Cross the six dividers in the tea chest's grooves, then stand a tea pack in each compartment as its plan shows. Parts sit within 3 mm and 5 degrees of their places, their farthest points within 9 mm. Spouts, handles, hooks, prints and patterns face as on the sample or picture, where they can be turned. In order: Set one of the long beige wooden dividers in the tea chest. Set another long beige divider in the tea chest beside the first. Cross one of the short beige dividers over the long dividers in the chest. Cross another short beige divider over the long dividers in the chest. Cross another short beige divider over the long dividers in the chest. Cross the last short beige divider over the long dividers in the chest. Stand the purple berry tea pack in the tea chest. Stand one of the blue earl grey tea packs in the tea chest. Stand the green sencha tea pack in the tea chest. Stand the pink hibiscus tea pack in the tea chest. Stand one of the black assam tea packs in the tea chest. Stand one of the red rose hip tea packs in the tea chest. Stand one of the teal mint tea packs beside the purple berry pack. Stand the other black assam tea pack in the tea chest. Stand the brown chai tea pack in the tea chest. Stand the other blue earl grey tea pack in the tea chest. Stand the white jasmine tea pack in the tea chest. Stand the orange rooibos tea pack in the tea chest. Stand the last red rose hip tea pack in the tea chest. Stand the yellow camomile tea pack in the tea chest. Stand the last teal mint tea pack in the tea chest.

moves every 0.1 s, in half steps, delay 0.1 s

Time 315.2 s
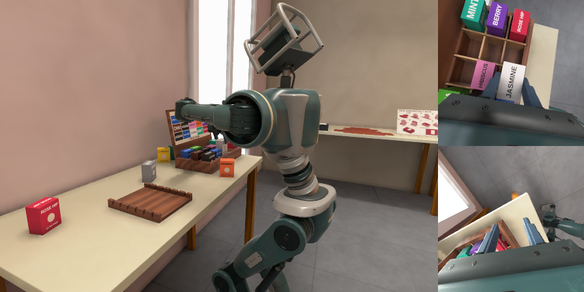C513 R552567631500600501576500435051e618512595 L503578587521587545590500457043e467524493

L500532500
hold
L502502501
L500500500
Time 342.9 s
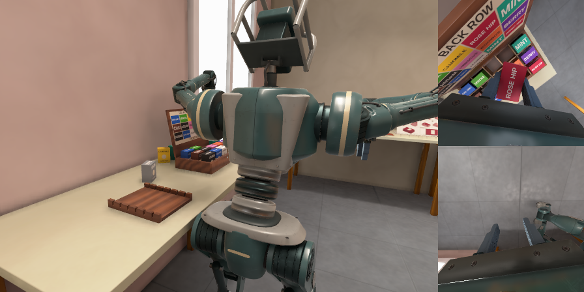C513 R653567499501600500478501402051e667505425 L485538613504599515599494513043e457505538

L491542524509536505500
L493546519509536505500
L494548515509538505500
L496548511509538505500
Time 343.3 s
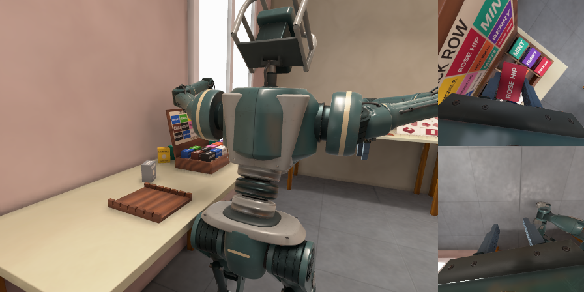C513 R653567499501600500478501402051e667505425 L483548618505598520599498485043e455509538

L499548508509538505500
L500548506507536505500
L499544504507532505500e487508495
L499532502505520504500e491506496
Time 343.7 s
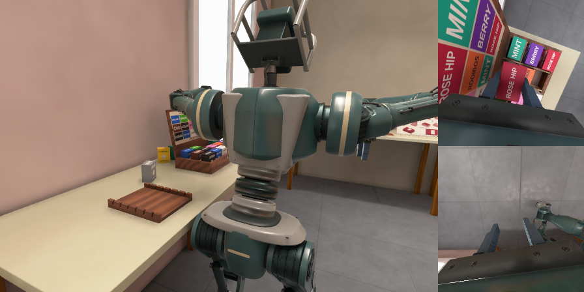C513 R653567499501600500478501402051e667505425 L483558619507597523592503460043e452513537

L500518500
L500510500
hold
hold
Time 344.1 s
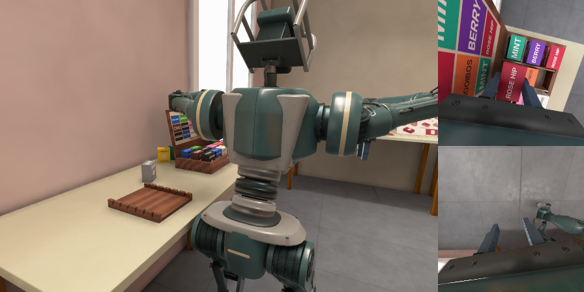C513 R653567499501600500478501402051e667505425 L483561619507597524590504457043e451514537

hold
L501528498
L501558496
L499584497499500497500
L498592499
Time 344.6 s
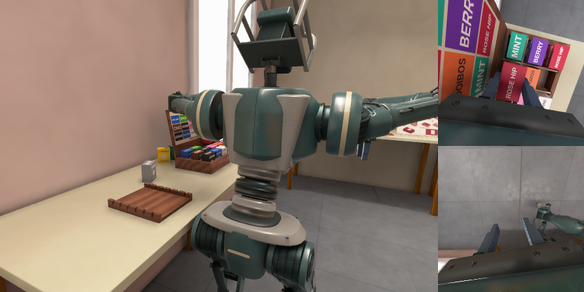C513 R653567499501600500478501402051e667505425 L483569619508597524590504457043e450518537

L498578499
L500556500
L500530500
L500512500
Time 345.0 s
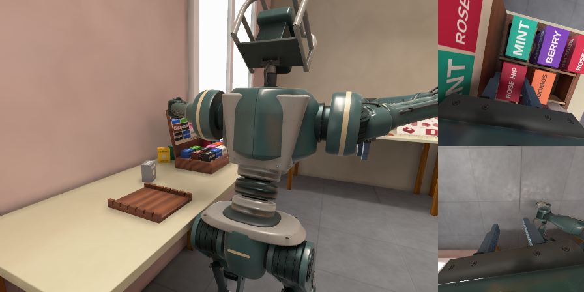C513 R653567499501600500478501402051e667505425 L483584618508597523590503457043e451522537

L500504500
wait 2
L500502500
L500504500500498500507
hold
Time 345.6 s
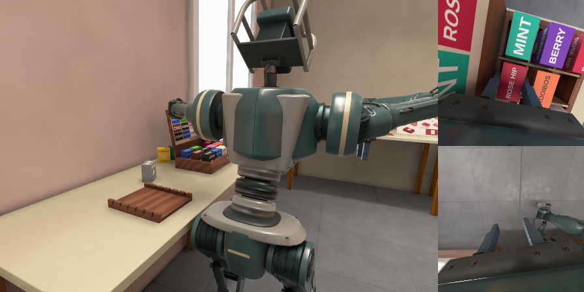C513 R653567499501600500478501402051e667505425 L483585618509597524590503457043e450523537

hold
hold
L500494500
L500470500
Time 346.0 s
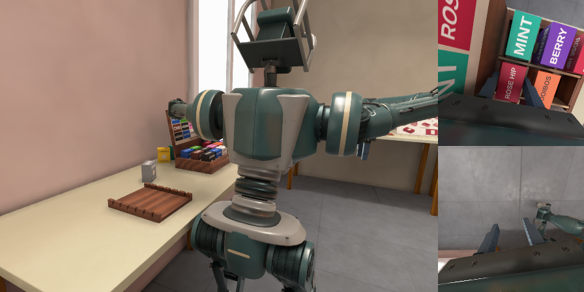C513 R653567499501600500478501402051e667505425 L483585618508597524591503458050e450523537

L501438498
L500410496
L496398488500500500509
L487408463e468464477
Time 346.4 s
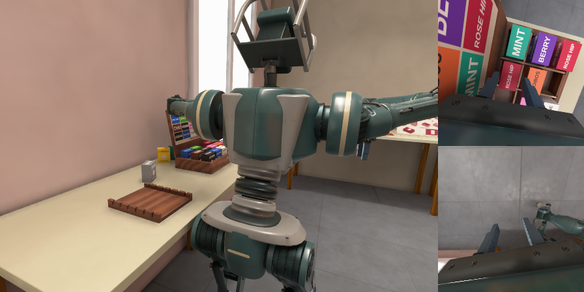C513 R653567499501600500478501402051e667505425 L483568617508597524591503458053e449517536

L474428434
L465452412
L461472401
L460486397
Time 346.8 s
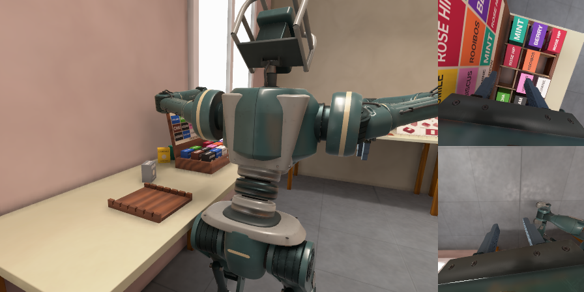C513 R653567499501600500478501402051e667505425 L476556600508597524591503458059e434516524

L460494397
L460500392
L461502395497502501500
L459504394
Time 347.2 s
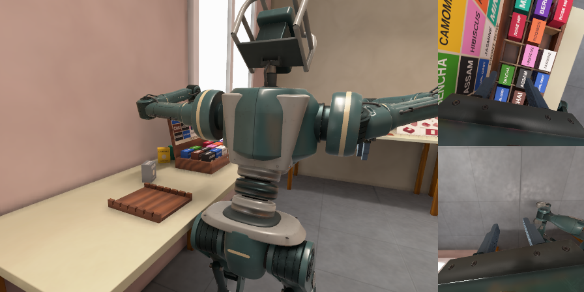C513 R653567499501600500478501402051e667505425 L467555578508597524591503458059e421521507

L457504394497504501500
L454504397497512501500e472538410
L449508399495520502500e478544406
L442514405494522504500
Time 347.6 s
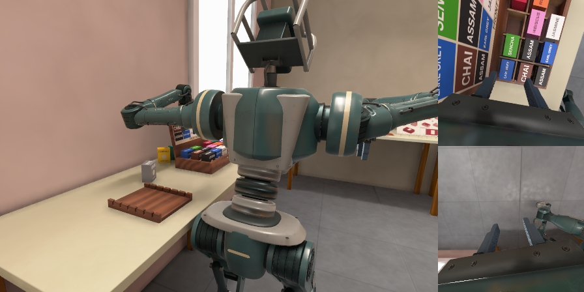C513 R653567499501600500478501402051e667505425 L457556556509597522587504450059e414530487

L433520412494522504500
L422526423494524504500e495510391
L414530439497524503500e501488397
L405534457497522503500e504486416
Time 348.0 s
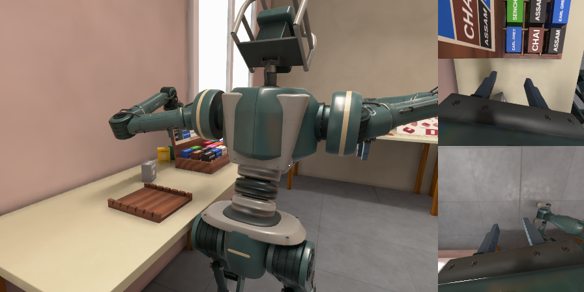C513 R653567499501600500478501402051e667505425 L441561540510598518577504436059e413532464

L399538474497522503500e507496449
L397542490497522503500e505504476
L400544504497522503500e501502498
L408544527497522503500e495496530
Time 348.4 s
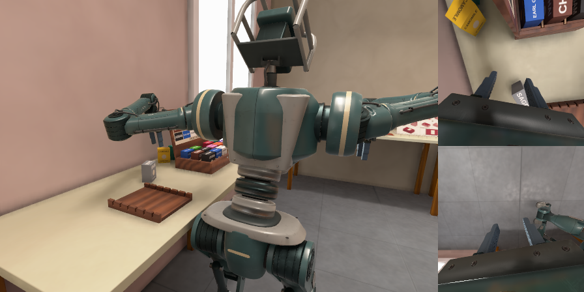C513 R653567499501600500478501402051e667505425 L420569537511598514566503425059e413532457

L420544551496522505500e492492555
L450534573499522504500e491488578
L481522587499522504500e495484590
L505510588499518504500e501488592
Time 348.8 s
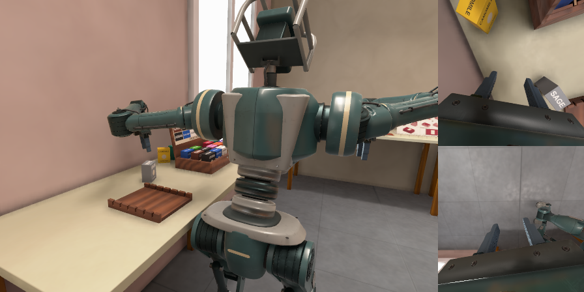C513 R653567499501600500478501402051e667505425 L408577551512599509553502415059e412530472

L517502579499516502500
L522500571499514502500
L526500566499514502500
L526498566499514502500
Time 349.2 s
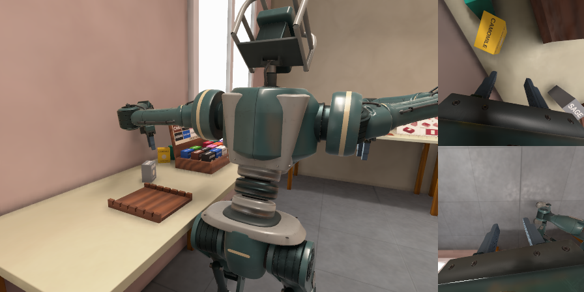C513 R653567499501600500478501402051e667505425 L412577566511599507543501410059e414527489

L526498566500514500500
L524500565500514500500
L523500562497514501500
L522500555497512501500
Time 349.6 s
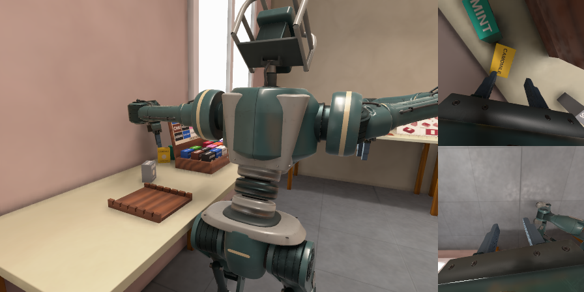C513 R653567499501600500478501402051e667505425 L417577580512599504533500406059e420523504

L519502546500510500500
L509504527
L503504510
hold
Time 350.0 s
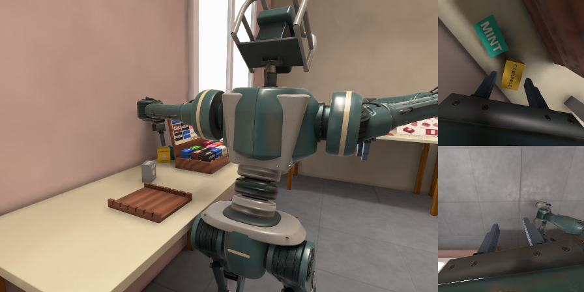C513 R653567499501600500478501402051e667505425 L420578586512599503529500404059e423522511

L500502500
hold
hold
L500514496498502499500
L501530492496502499500
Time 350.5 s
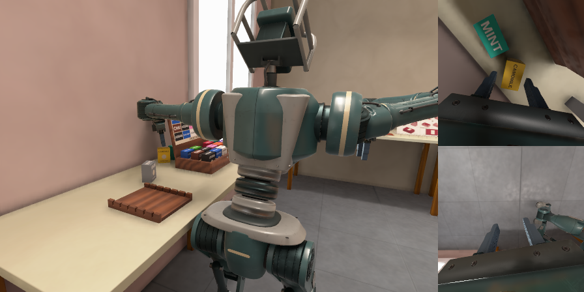C513 R653567499501600500478501402051e667505425 L420579586512599503528500404059e423522511

L502538494
L501536498
L501528498
L500518500
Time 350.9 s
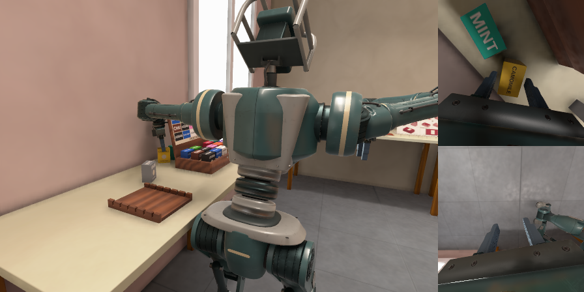C513 R653567499501600500478501402051e667505425 L420587585513599502528498404059e424522511

L500508500
hold
L500500500
L500500500500500500483
hold
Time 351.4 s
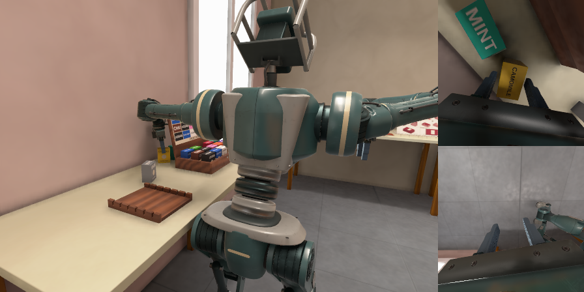C513 R653567499501600500478501402051e667505425 L420588585513599502528498404059e424522511

hold
hold
hold
hold
L500476500500494500500
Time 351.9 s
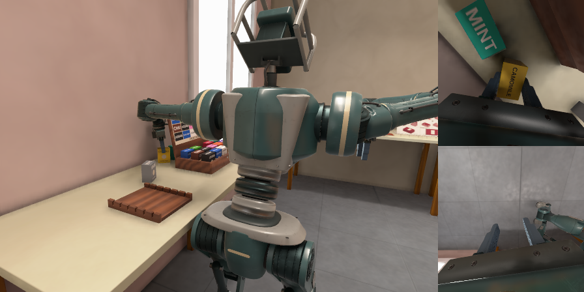C513 R653567499501600500478501402051e667505425 L420588585513599502528498404043e424522511

L499454497498488499500
L497444492496476500500
L493448484493466502500
L487454473493462502500
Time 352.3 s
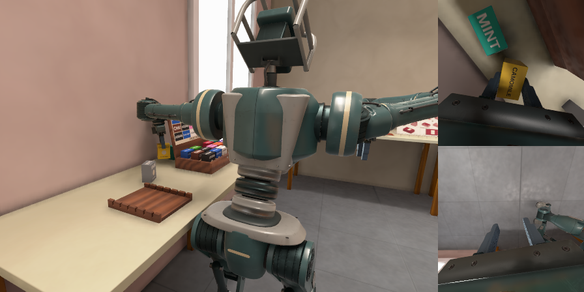C513 R653567499501600500478501402051e667505425 L420579584512599501540496408043e422522509

L483460466494462500500
L480468458496460500500
L479476453495460502500
L483478450493462502500e485516460
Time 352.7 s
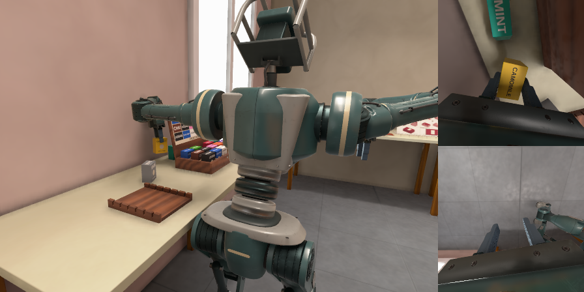C513 R653567499501600500478501402051e667505425 L416571576511599501565494424043e418523501

L487478450493462502500e487520461
L492478450493462502500
L496480454496464500500
L499488470496478500500
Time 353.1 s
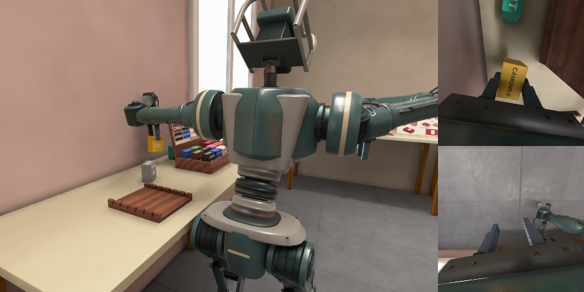C513 R653567499501600500478501402051e667505425 L413566566509600499584492446043e415526492

L500496489497492501500
hold
hold
L502490479498484499500
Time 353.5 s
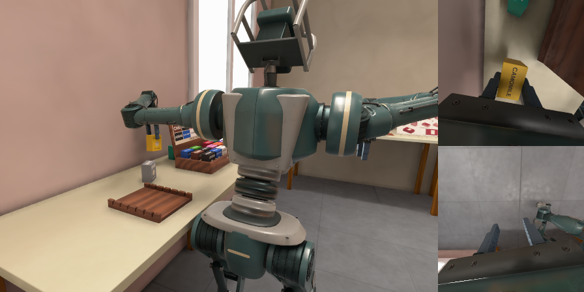C513 R653567499501600500478501402051e667505425 L413565563508600499587492452043e415527491

L504482456496468500500
L506478446495462502500e489494455
L511478449495462502500e490484453
L514478452495462502500e492478454
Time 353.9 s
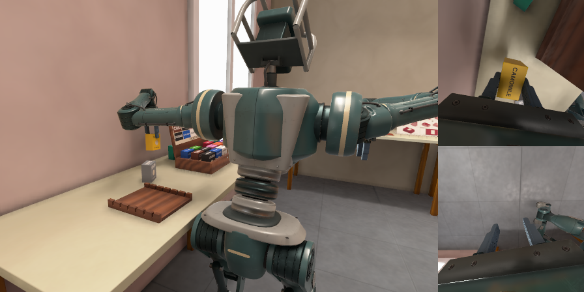C513 R653567499501600500478501402051e667505425 L414561554507600498596492473043e413526483

L517478451495462502500e493474452
Re500500500 L519478450496460500500e495468451
L526478450496460500500e499464452
L529476451495462502500e502456451
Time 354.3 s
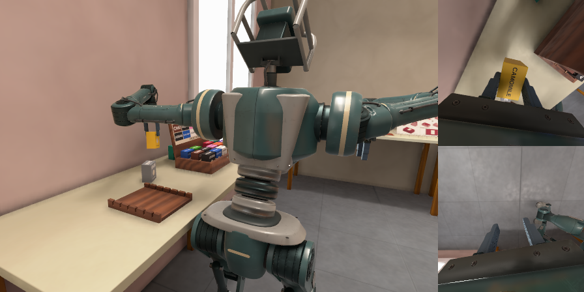C513 R653567499501600500478501402051e667505425 L418556544506600497600494502043e412519472

L532476455495462502500e504456456
L535474458495460502500e507452460
L540474464495462502500e511442466
L547474473495462502500e513440477
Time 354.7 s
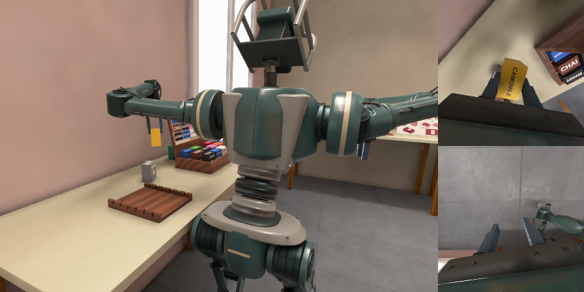C513 R653567499501600500478501402051e667505425 L425551534504600496595497530043e413508463

L552476488495460502500e511450494
L554478504497460503500
L554482516497460503500
L549488528497462501500
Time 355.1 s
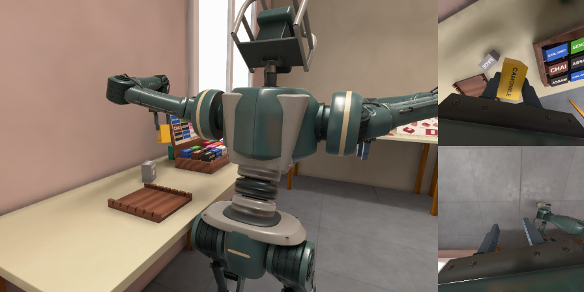C513 R653567499501600500478501402051e667505425 L436545533502600495583501556043e415500466

L545492532497462503500
L539494538497460503500
L535496543497460503500
L530498546497462503500
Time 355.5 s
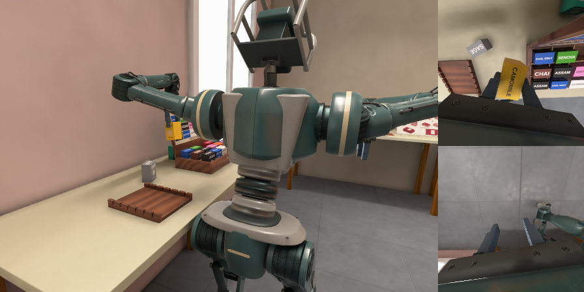C513 R653567499501600500478501402051e667505425 L446544540502600493563504578043e415499478

L529500548497460503500
L527500547498460506500e512496558
L525500546498462506500e517486551
L527500547499462504500e519490552
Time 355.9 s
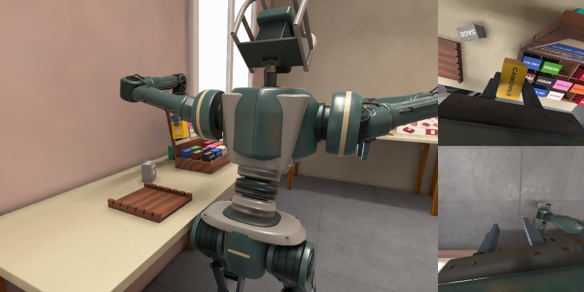C513 R653567499501600500478501402051e667505425 L452543550500600492538508592043e418499490

L526502549499460504500e519490550
L524500548498460506500e524480548
L525500546498460506500
L524500548500460506500
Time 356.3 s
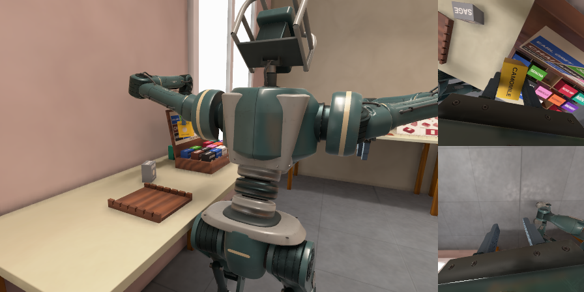C513 R653567499501600500478501402051e667505425 L458543561499600490509510599043e424496502

L524500548500462504500
L524498548500462504500
L526498549500460506500
L524502550500462506500
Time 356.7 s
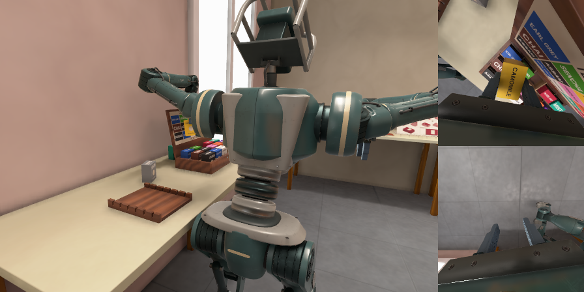C513 R653567499501600500478501402051e667505425 L464543571497599490480509597043e433488510

L519504550500462506500
L517504550500462506500
L519506550500462504500
L519510550500462504500
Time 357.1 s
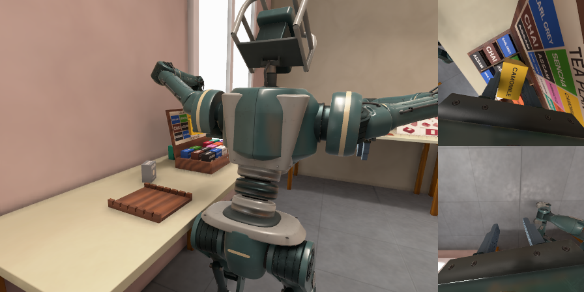C513 R653567499501600500478501402051e667505425 L469544582495599488453508588043e444483519

L517514550500460506500
L516518547502462507500
L515522544502462507500
L512530541502462507500
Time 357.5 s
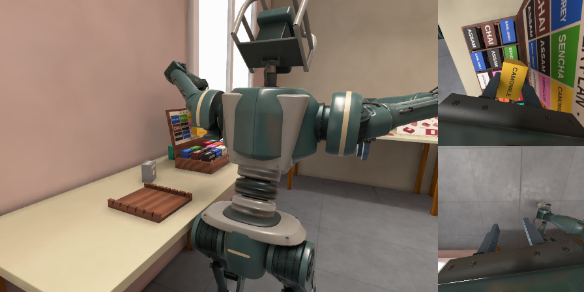C513 R653567499501600500478501402051e667505425 L473548592494599487429505571043e456483528

L508540535502462507500
L501544524502464507500
L498544516500468506500
L497532507500480504500
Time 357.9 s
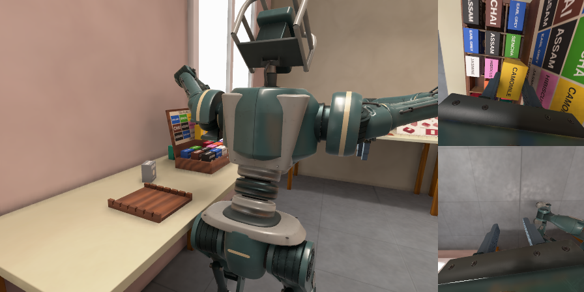C513 R653567499501600500478501402051e667505425 L475557599493599486412500548043e463488534

L499518502
L498508499
L498504499500500500500
L500502500
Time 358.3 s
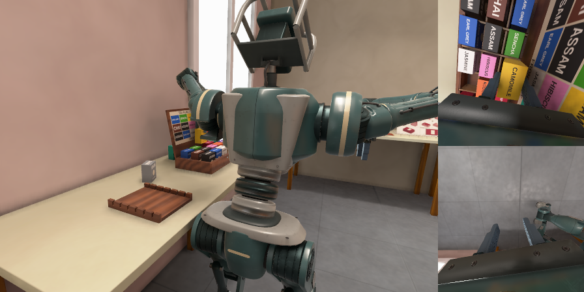C513 R653567499501600500478501402051e667505425 L474561599492599486410499543043e463489535

hold
L500500500
hold
L502504501
L509520504502502501500
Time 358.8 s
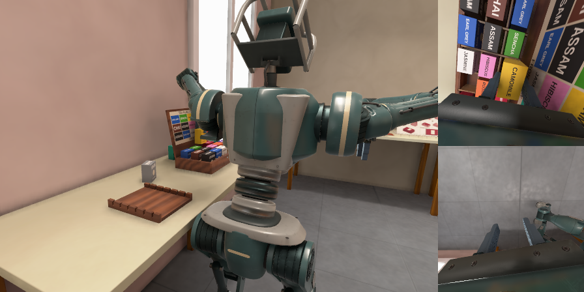C513 R653567499501600500478501402051e667505425 L474561599492599486410499543043e463489535

L517536506502504501500e505516510
L513544505501504503500e503520510
L506540502
L501526498
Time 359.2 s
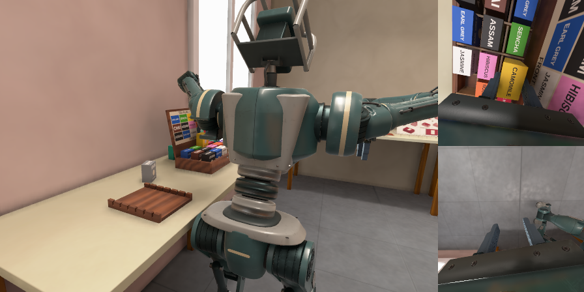C513 R653567499501600500478501402051e667505425 L477569600490599487411497545043e464492537

L500510500
L500502500
hold
hold
hold
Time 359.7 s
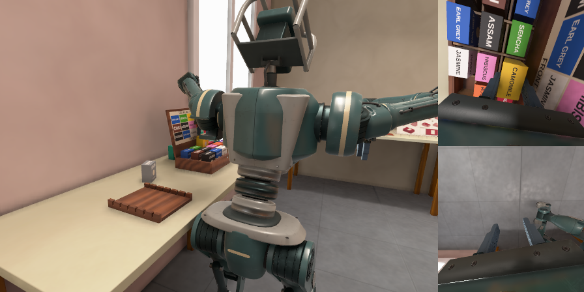C513 R653567499501600500478501402051e667505425 L477571600491599487411497545043e464493537

L500526500
L498552499
L497562501
L499550502
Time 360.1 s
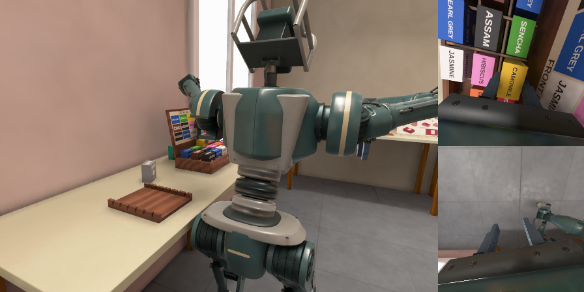C513 R653567499501600500478501402051e667505425 L477580600491599487411497545043e465497539

L500530500
L500512500
hold
hold
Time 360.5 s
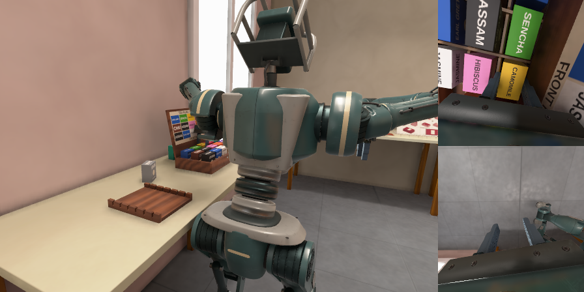C513 R653567499501600500478501402051e667505425 L477584600491599487411498545043e466499540

hold
L500502500
L500504500500500500507
hold
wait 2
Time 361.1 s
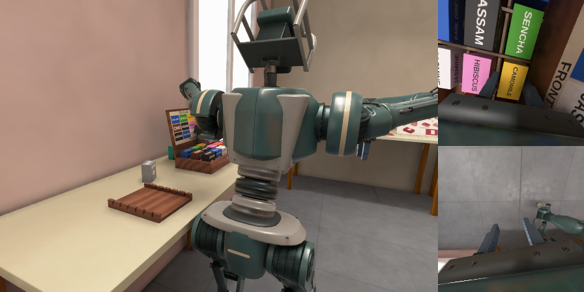C513 R653567499501600500478501402051e667505425 L477584600491599487411498545050e466499540

L500494500
L500470500
L501440498500500500510
L502418494501502498500
L498412489501508498500
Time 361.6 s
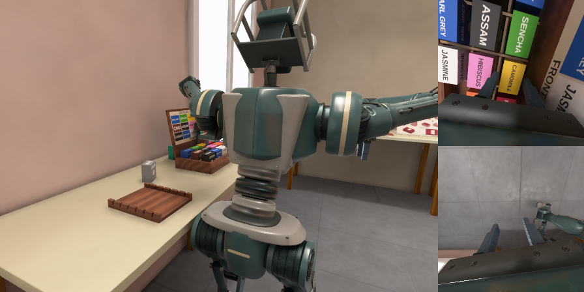C513 R653567499501600500478501402051e667505425 L477575600491599488411498545060e464493537

L492432476502520494500
L490456464505530493500e442470456
L488474454505536491500
L488480453505538491500
